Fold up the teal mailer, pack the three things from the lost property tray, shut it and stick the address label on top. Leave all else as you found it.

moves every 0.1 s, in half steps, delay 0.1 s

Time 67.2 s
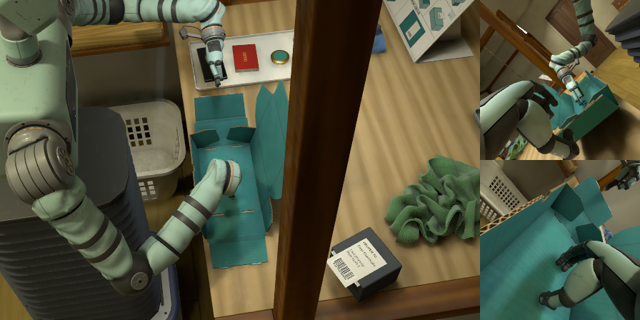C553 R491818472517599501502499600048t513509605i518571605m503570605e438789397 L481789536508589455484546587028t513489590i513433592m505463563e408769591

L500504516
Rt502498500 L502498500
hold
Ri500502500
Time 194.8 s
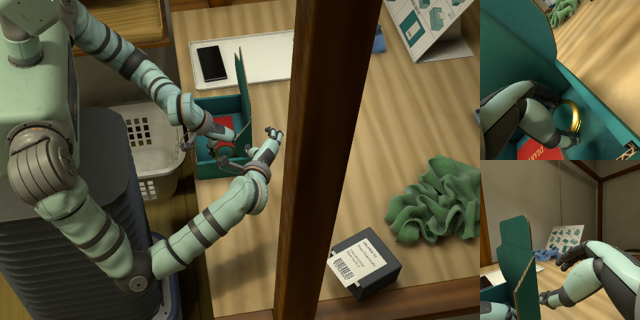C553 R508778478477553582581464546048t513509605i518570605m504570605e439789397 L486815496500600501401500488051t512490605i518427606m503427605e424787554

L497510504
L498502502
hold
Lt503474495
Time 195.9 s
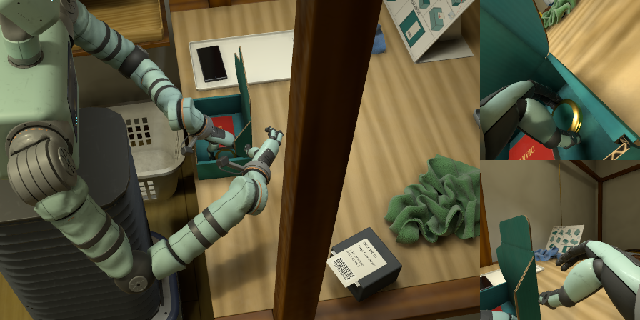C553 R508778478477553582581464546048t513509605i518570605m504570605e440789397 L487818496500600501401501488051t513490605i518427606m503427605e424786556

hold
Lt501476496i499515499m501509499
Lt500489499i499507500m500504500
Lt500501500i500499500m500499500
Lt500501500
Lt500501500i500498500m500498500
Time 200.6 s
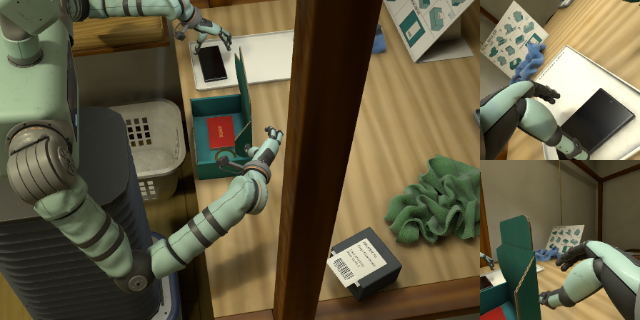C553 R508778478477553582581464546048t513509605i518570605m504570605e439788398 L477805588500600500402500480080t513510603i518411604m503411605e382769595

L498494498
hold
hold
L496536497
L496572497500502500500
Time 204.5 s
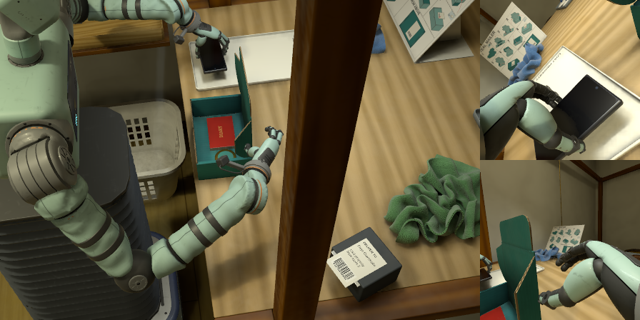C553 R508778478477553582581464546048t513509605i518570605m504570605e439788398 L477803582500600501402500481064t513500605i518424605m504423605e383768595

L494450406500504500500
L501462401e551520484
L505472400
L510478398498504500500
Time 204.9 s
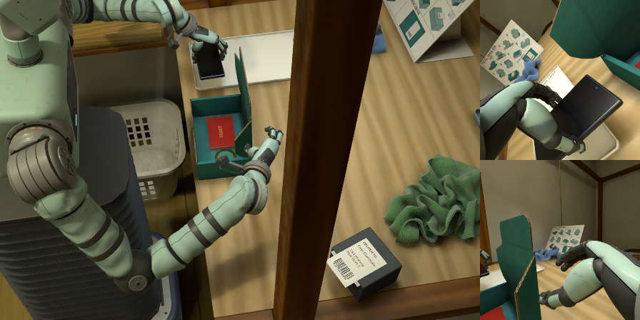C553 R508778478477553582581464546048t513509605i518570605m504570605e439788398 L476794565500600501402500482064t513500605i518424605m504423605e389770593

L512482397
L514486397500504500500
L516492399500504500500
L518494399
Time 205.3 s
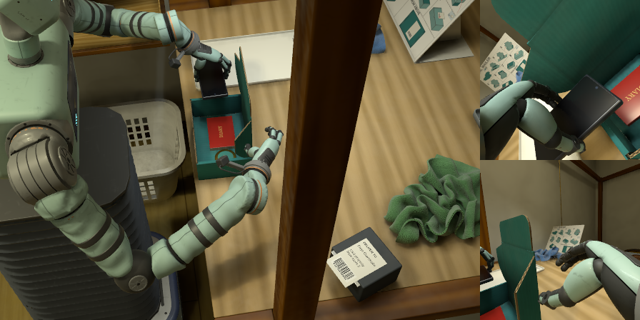C553 R508778478477553582581464546048t513509605i518570605m504570605e439788398 L479791543500600501401500484064t513500605i518424605m504423605e405776585

L518498399498504500500
L518504399
L515514405500504500500
L511540431
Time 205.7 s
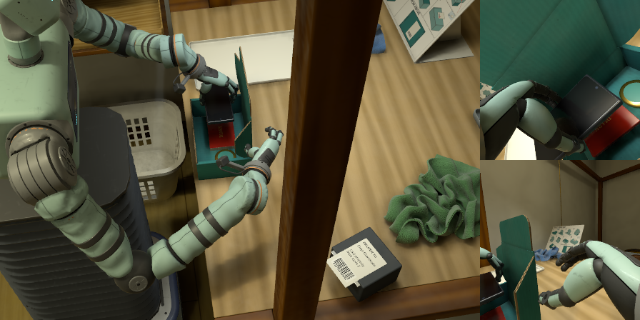C553 R508778478477553582581464546048t513509605i518570605m504570605e439788397 L483792521500600500401500487064t513500605i518424605m504423605e419782570

L504564458
L500562484
L498550498
L497544504
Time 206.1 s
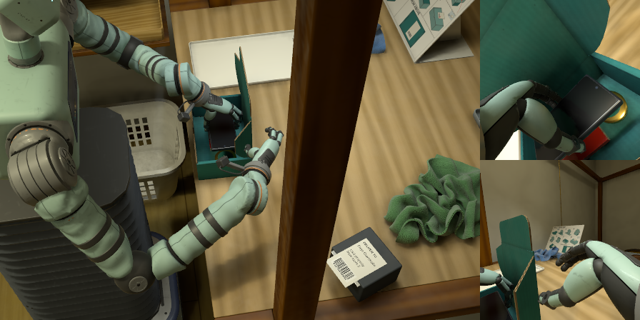C553 R508778478477553582581464546048t513509605i518570605m504570605e439788397 L485804510500600501401500488064t513500605i518424605m504423605e420784564

L497542504
L498534502e496498514
L498522500
L498508502
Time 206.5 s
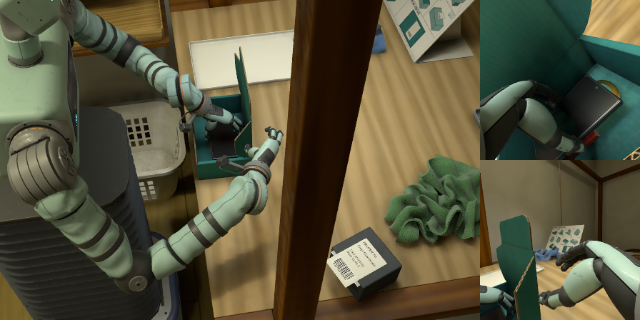C553 R508778478477553582581464546048t513509605i518570605m504570605e439788397 L485813510500600501401500488064t513500605i518424605m504423605e418785566

hold
hold
L498498500
R492494499498500498500t499496500i500503500m500504500 Lt501478500i500516500m499508500
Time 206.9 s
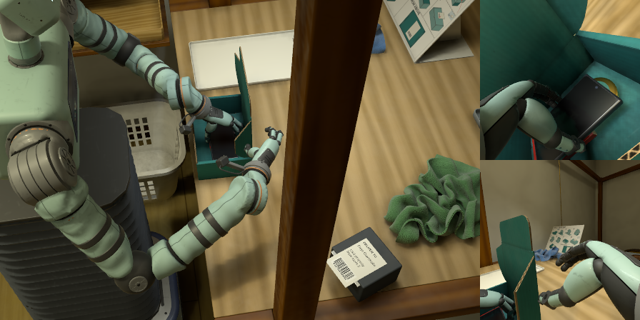C553 R508778478477553582581464546048t513509605i518570605m504570605e440789397 L485815510500600501401500488064t513500605i518424605m504423605e418785566

R472478488495496491500t499491500i500509500m500509500 Lt500493500i500505500m500503500
R451462476493490483500t499486500i500514500m500514500 Lt500501500i500499500m500499500
R452462481487482480500t500487499i500512500m500512500 Lt500501500i500499500m501499500
R463472490481478481500t500492499 Lt500501500i500498500m500498500
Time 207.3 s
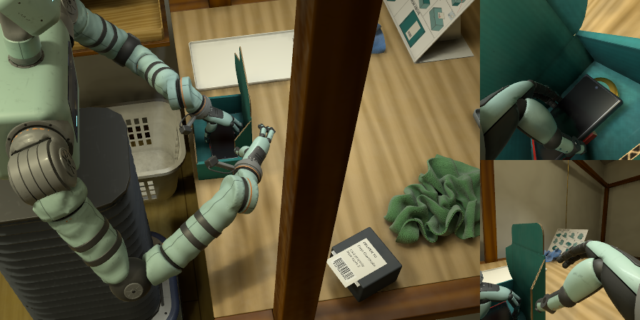C553 R501774475478558578575459552069t512498605i518581606m504580605e438788393 L485815510500600501401500488067t513502604i518422605m503422605e418785566

R472478496478476483500 Lt500501500i500498500m500498500
R476480498478474483500 L500494502t500505500i500493500m500493500
R478482501478474483500 L498464500t500506499
R478484501478476483500 L498432500t500504500
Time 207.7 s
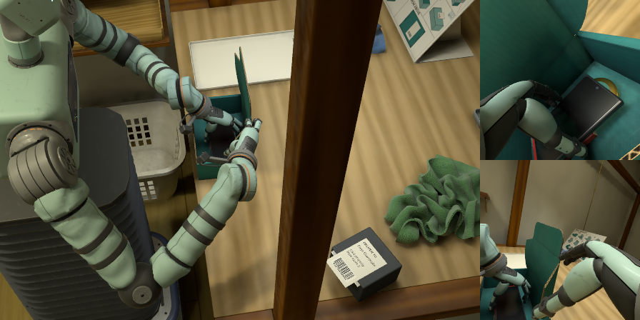C553 R495770473475573563558459571079t512493604i518585606m504585605e444782387 L485814510500600501401500488076t513506604i518417605m503418605e418785566

R475486504478476483500e535470497 L498418500t500500501
R474492510478476483500e534472503 L495418503498502500500
R476498514476476482500e535472507 L486420528493512493500
R475504520476476482500 L475422555488520488500
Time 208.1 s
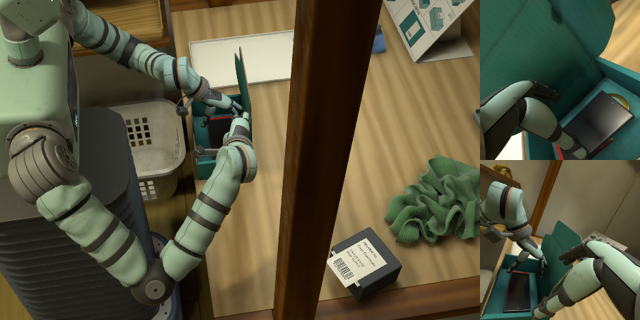C553 R491769474476586545539466586079t512493604i518585606m504585605e451775385 L485797511501600499401501490080t513508604i518414605m504415605e421784564

R471508530478476483500 L469422568484524485500
R470514536478476483500 L469422568482526485500
R469524544476476482500 L474426565482526485500
R468532550476478482500 L479430559482528485500
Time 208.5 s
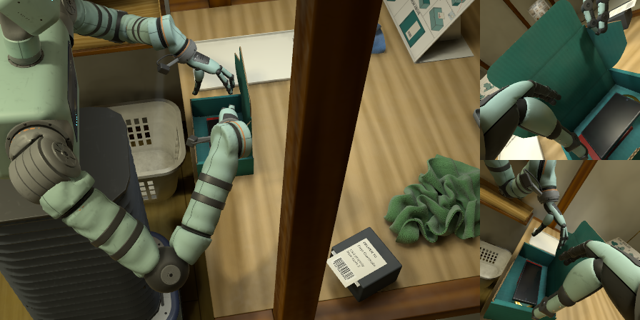C553 R484774481483596523516480597079t512493604i518585606m504585605e460770391 L478778526512598484401513510079t513507604i518414605m504415605e409774586

R467544558478478483500 L488436553482528483500
R466558562480478483500e512512567 L497444546482526483500
R467570558482480485500e498524566 L506452539482526485500
R468578552484484487500e487530559 L513456534480526485500
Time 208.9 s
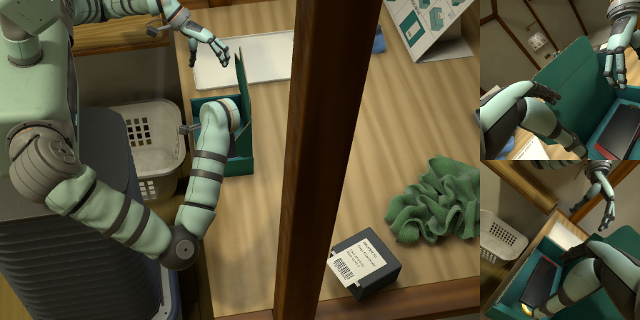C553 R478787494492600505498495600079t512493604i518585606m504585605e463772404 L478766536518593468408527527079t513507604i518414605m504415605e397768595

R472588538489488490500e471538542 L520462529480526483500
R478594527497494495500 L525466524480526483500
R483600520498498498500 L530470519480524483500
R486596514500500498500 L534476515482524483500e532520479
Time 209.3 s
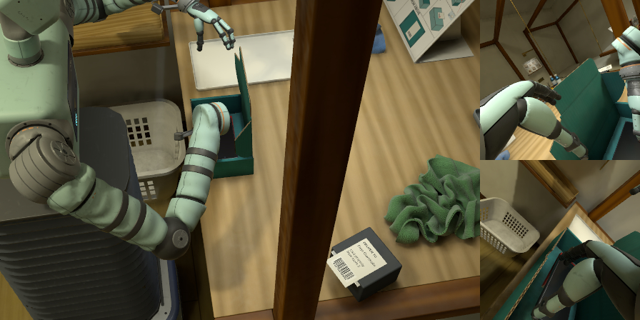C553 R473808501496600499491501600079t512493604i518585606m504585605e456780412 L483759541521585451419543539079t513507604i518414605m504415605e397769594

R489564506 L538480514482526485500
R496532499 L539480512480526485500
R499518496 L539482510480524483500
R499516496 L538488504482524483500
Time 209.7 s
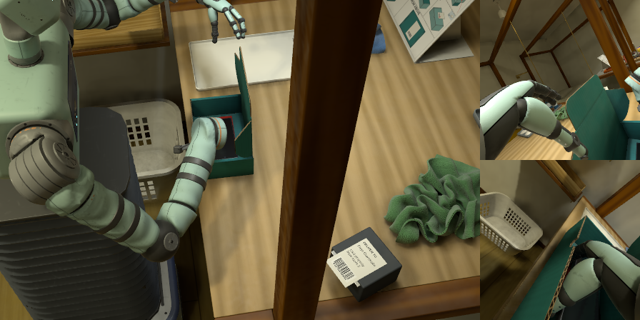C553 R472818503497600499492500600079t512493604i518585606m504585605e451784413 L491755544519575437431556546079t513507604i518414605m504415605e404772590

L535508485486520488500
L531532468491514491500
Rm500500502 L517556452495510491500
L502566446499506494500
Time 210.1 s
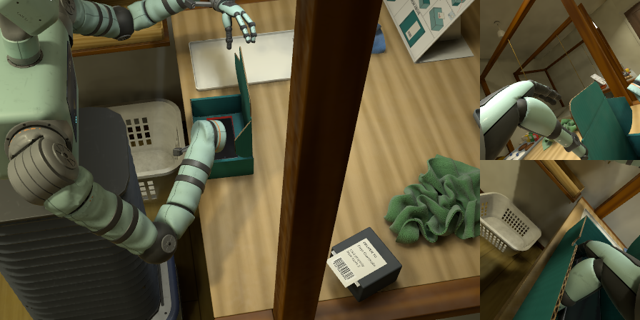C553 R472818502497600501492499600079t512493604i518585606m504585604e450784412 L498761538516566427445567549079t513507604i518414605m504415605e414777580

R498510498 L496542463503504496500
L496512487
Rm500500502 L498500498500500500500
Rt501500500 L500498500
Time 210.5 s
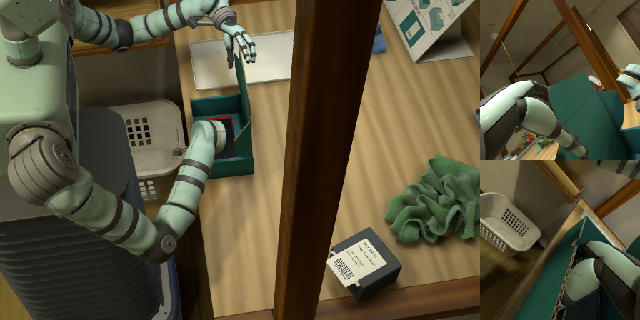C553 R472818503497600502492498600079t512493604i518585606m503585604e450784412 L498767533516567427447568551079t513507604i518414605m504415605e413781577

Li500504500m500503500
Lt500494500i500509500m500509500
Rt501501501 Lt500490500i500506500m500511500
Rm500501503 Lt500490500i500505500m500505500
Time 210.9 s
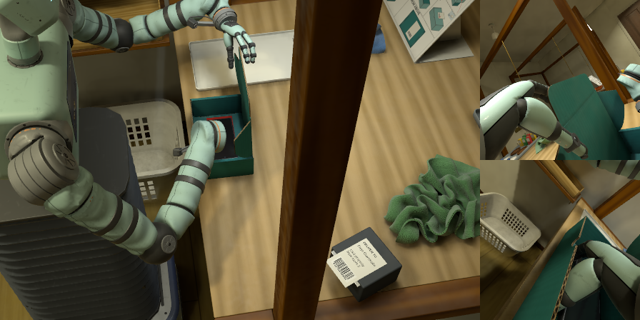C553 R472818503497600502492498600079t513493604i518585606m503585605e450785412 L498767533516567427447568550066t513501605i518422605m504422605e413781577

Lt500500499i500501500
Rm500502502 Lt500492501i500511500m500505500
Lt500499500i500502500m500502500
Lt500489500i500506500m500503500
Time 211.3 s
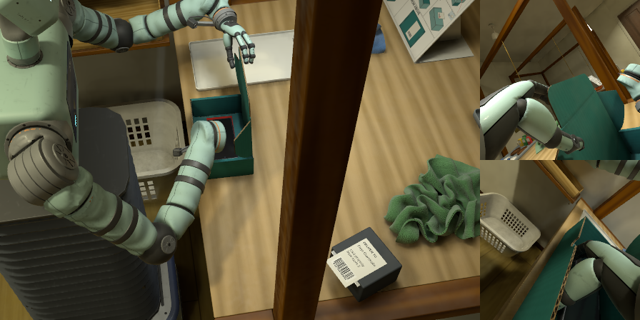C553 R472818502498600502492498600079t513494604i518585606m503585606e450785412 L498767533516567427447568551056t513495605i518427605m504425605e413781577

Lt500501499i500497500m500499500
hold
Rm500502501
Rt500501500 Li500499500
L498498500500502498500
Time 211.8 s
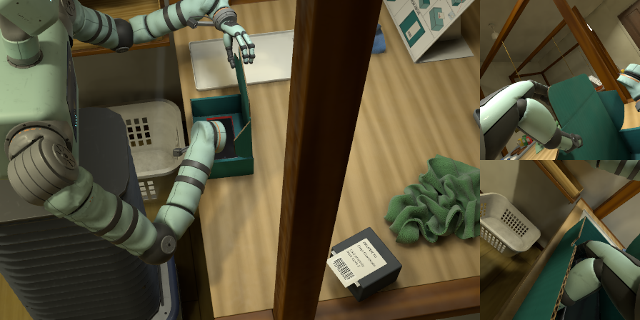C553 R472818502498600502492498600079t513494604i518585606m503585606e450785412 L498767533516567427447568551056t513495604i518426605m504426605e413780577

L496496499502510488500t500501500
Rm500503500 L494496499503518478500
L492496499502522474500
L490494498502524474500
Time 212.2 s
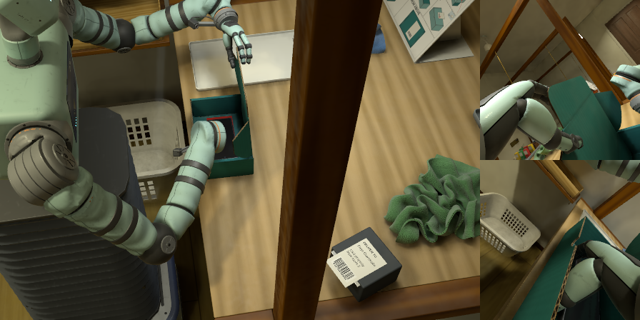C553 R472818502498600502492498600079t513494604i518585606m504585605e450785412 L497767533517566427460572556057t513496604i518426605m504426605e415780576

L488496496504524472500
L488498496504524472500
L486498498506524475500
Rt500501500 L484498498508524475500t498499500
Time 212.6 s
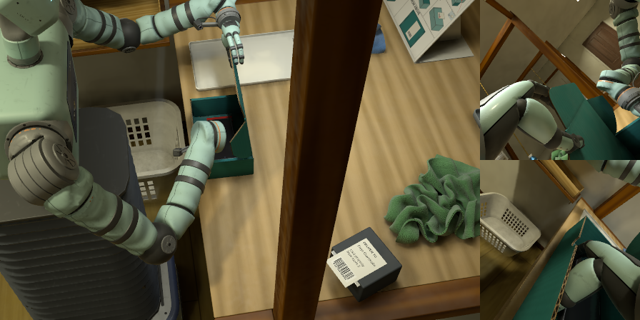C553 R472818502498600502492498600079t513494604i518585606m504585605e450785412 L494766532517564425486576563058t515496604i517426605m504426605e418779575

L484500496512522474500t496499500
L487500494516522474500
L487502494518522474500t493498500
Rt500502500 L487502492520520475500t490498500
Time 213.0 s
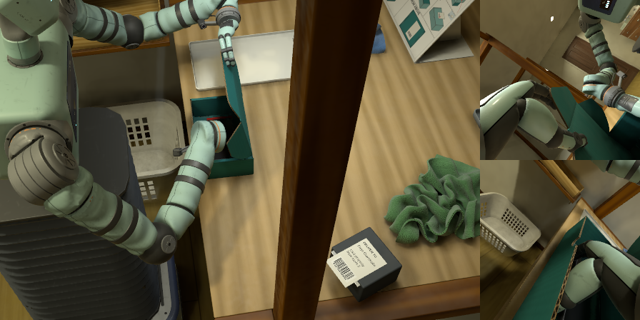C553 R472818502498600502492498600079t513494604i518585606m503585605e450785412 L491767532517568429510570570059t519497604i515425605m504425605e421777576

Rt500503500m500503502 L487504492524516475500t488498500
Rt500504501 L489506492528514476500t487498500
L491506491532512477500t486498499i503502500e510490502
L494506489532510477500t485498499i504502500e510494500
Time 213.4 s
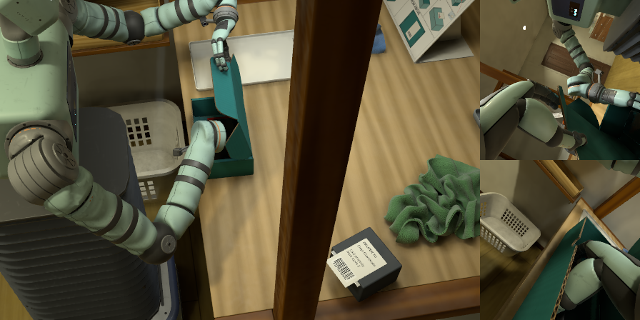C553 R472818503498600502492498600077t513496604i518585606m503585605e450785412 L489768531523576439529554579058t518495605i515425605m504425605e422775578

L496506489532508479500t485498499e508494501
L496508489534504479500t485498499
Rm501503501 L497508491534502479500t487498499i504502501
L497508491533498481500i504502501
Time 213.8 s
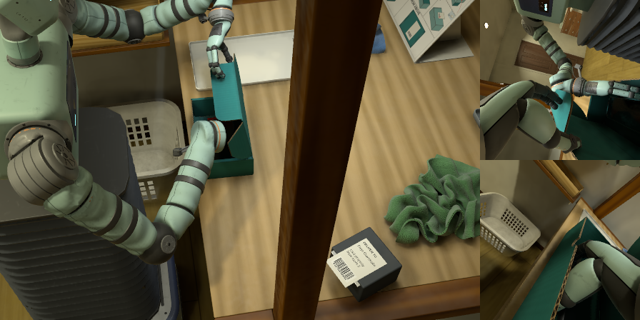C553 R472818502498600502492498600076t513496605i518585606m503585606e450784412 L488770530534584457538530587056t509494605i517425605m504425605e423774578

Rm502503501 L499510492533494481500t494500499
Rt501501500 L499510494527494484500t497501499
L500500500504498499500t500502499
L503492505482502511500t501502499
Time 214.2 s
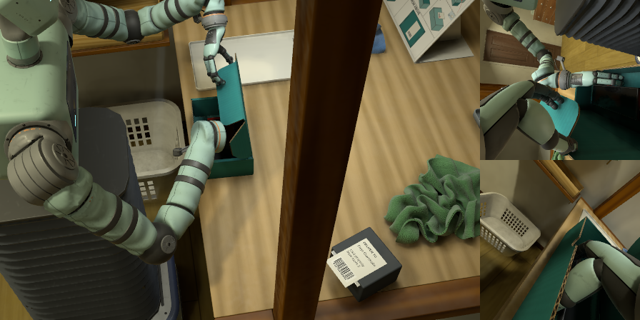C553 R472818502498600502492498600076t513497605i518585606m503586606e450784412 L488772529545586475537508592056t505494604i520426606m504425605e422774578

Rm502502500 L505488507471504516500t503501500i500502500
L503488509469502517500t505501501
L502490510469500519500t506500501i499502500e503504494
L504490511470498522500t505500501i499502500
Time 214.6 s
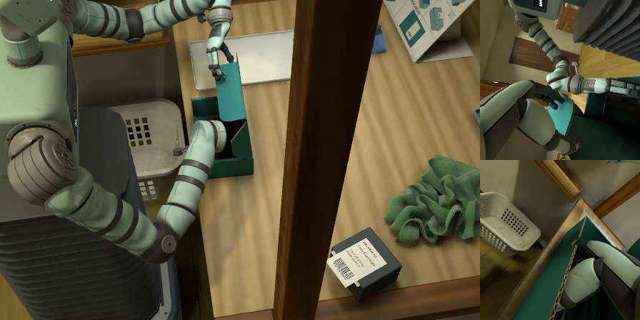C553 R472818502498600501492499600076t513496604i518585606m503586605e450784412 L488770530531583454536535587058t509496604i520426605m504425605e423774578

L507488509470494522500i498502500
L506488511472490522500
L506490511474486522500
L506490511474484522500i499502500
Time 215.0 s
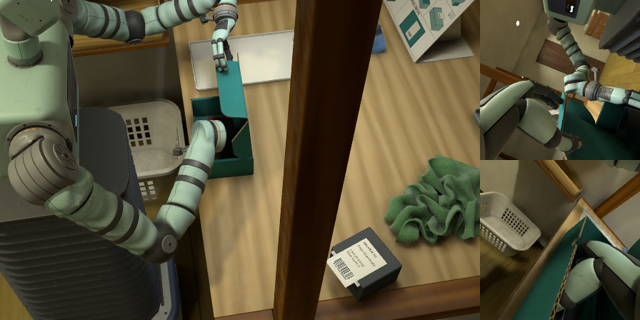C553 R472818502498600501492499600076t513496604i518585606m503586605e450784412 L490768532522576439522557579057t512496605i518426605m504425605e422775578

L506490511476484523500
Rm502502502 L508490511477484521500
L508490513477482521500i500499500
Rt500502500m502501502 L506490511479484521500
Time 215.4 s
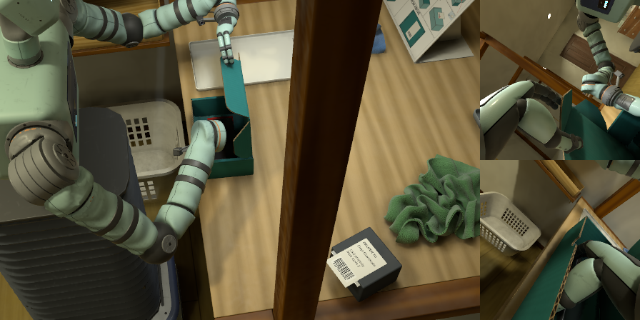C553 R472818502498600501492499600076t513496604i518585606m503586605e450784412 L491766534518568429505571570057t512496605i517427605m504425605e420776577

L503494507488490514500
hold
hold
hold
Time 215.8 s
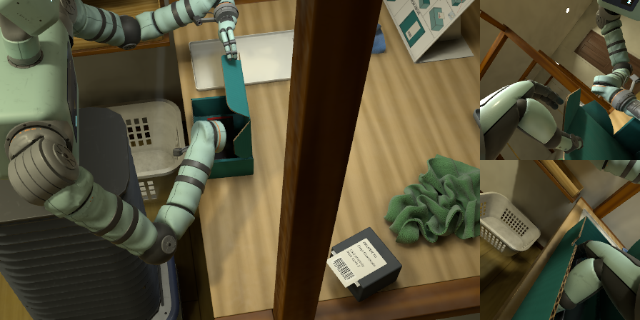C553 R472818502498600502492498600076t513496604i518585606m504586605e450785412 L492765535517564425494576565057t512496605i517426605m504425605e418778577

hold
hold
Rt499502500
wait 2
L514468514499498504500t500496500i500504500m500505500
R498512502494502501500 L528444529497496510500
L528460529495490517500
Rm501501501 L523490524494486525500t501491500i500506500m500503500
